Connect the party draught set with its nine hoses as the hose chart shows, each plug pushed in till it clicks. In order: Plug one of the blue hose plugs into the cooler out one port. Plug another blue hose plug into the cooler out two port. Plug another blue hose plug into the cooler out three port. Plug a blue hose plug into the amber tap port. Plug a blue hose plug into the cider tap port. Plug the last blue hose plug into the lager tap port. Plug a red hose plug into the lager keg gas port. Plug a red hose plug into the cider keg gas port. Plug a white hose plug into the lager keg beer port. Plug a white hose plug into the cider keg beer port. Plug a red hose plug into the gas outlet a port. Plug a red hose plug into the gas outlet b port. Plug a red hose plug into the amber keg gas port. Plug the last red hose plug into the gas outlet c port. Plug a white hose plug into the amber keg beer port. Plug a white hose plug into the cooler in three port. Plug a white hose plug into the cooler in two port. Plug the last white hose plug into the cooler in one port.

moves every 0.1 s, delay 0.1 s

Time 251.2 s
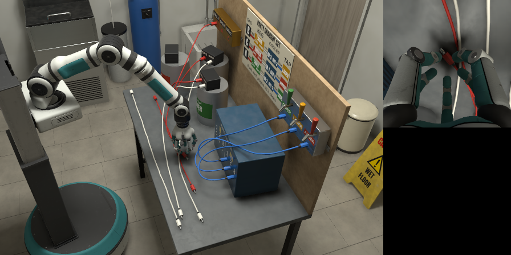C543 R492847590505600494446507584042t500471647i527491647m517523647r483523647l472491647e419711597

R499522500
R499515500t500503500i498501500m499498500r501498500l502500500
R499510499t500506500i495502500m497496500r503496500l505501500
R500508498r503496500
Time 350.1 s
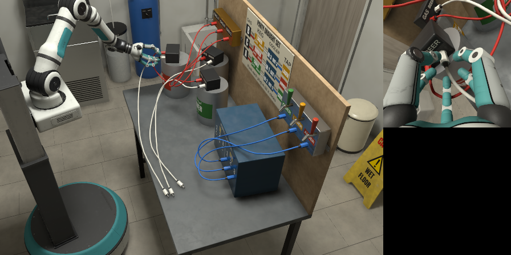C543 R453799720594535499465593515045t500470647i529491647m518524647r481525647l472491647e368696663

R487463500491492499500r499502500
R499454501482485497500r502496499
R511453502476481496500r503494499
R519456503472479494500r503495499
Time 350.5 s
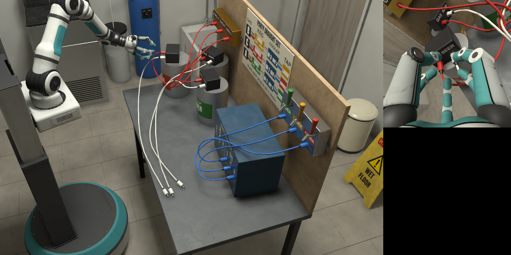C543 R448784721594534506466594498047t500471647i528491647m517524647r480529648l472491646e363686655

R523460503471479492500
R523464502470480490500
R522467500469481489500r501499500
R521471495469482489500
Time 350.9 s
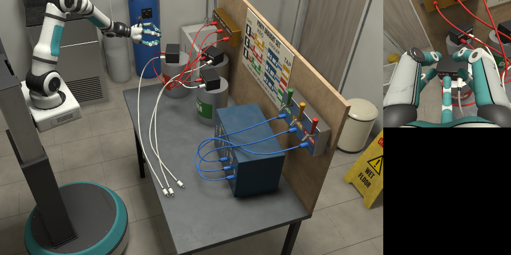C543 R457767723593530521485585450043t500471647i528491647m517524647r482524647l472491646e363679644

R514484485469483490500
R506498477468484491500
R498509475467484493500
R494515477467484494500
